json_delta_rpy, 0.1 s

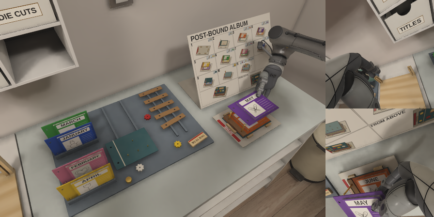R 347 -597 871, -13 98 -13, 5 -12 -99, 0, tips 17 41 134, 26 57 136, 6 57 135, -11 56 131. L 674 249 1166, 0 0 -100, -100 0 0, 104, tips 9 10 133, 25 -112 135, 7 -113 135, -11 -113 131. Base. Camera 280 118 1473, 40 -54 -74, -81 -59 0

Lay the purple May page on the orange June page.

{"right": {"position": {"x": 1.2, "y": -0.9, "z": -3.0}}}
